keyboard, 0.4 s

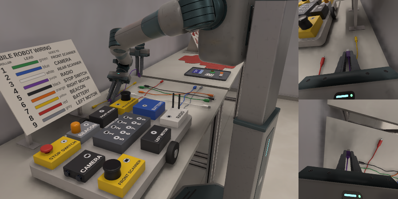R -68 475 1596, -2 100 -7, 93 0 -37, 16. L -214 516 1242, -29 64 -71, -93 -1 37, 16. Base. Camera 542, 0 39 92, 100 0 0

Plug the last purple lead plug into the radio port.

R> d3 r24 s14 k4 q6 j1 x16 L> d34 r44 w18 i12 q6 l4 x16
